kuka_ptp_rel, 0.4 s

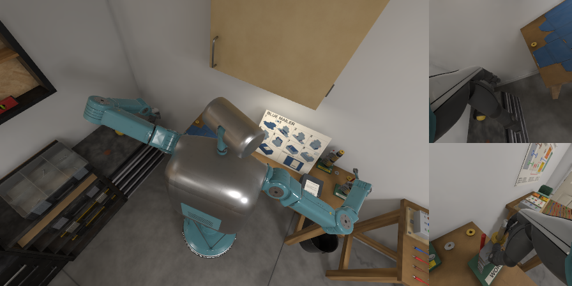R joints -15 67 19 73 45 -44 76, 395 -740 124, 43 9 -90, 19 -98 0, 17, tips 18 25 107, 17 68 109, 7 45 62. L joints 32 121 -64 122 79 -26 38, 285 526 192, -17 -4 -98, -95 -26 17, 96, tips 15 12 123, 21 -106 124, 4 -106 125. Torso joints 373. Base. Camera -331 -100 1149, 54 19 -82, 39 -92 4

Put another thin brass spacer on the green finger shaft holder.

R: GRIP(24.2)
R: SET_thumb({thumb_x -1.2, thumb_y -5.6, thumb_z 0.1})
R: SET_index({index_x -0.7, index_y 6.4, index_z -0.3})
R: SET_middle({middle_x 0.0, middle_y -0.5, middle_z 2.0})
